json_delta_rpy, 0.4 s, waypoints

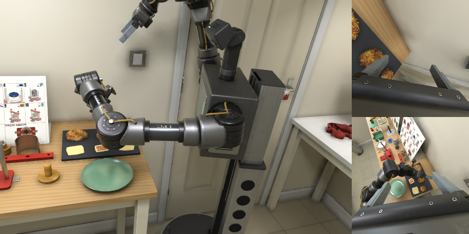R 466 -10 514, 62 4 -79, 10 -100 3, 110. L 550 -103 170, -15 -77 -63, -44 -52 74, 110. Base. Camera 302 1105 778, -6 -88 -47, -99 0 11

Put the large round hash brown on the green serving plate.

{"right": {"position": {"x": -0.2, "y": 0.2, "z": 0.1}}, "left": {"position": {"x": 42.0, "y": 21.5, "z": -18.5}, "rotation": {"roll": 22.5, "pitch": -12.9, "yaw": 2.5}}, "base": {"forward": 0.1, "left": 0.0, "turn_left": 0.0}}
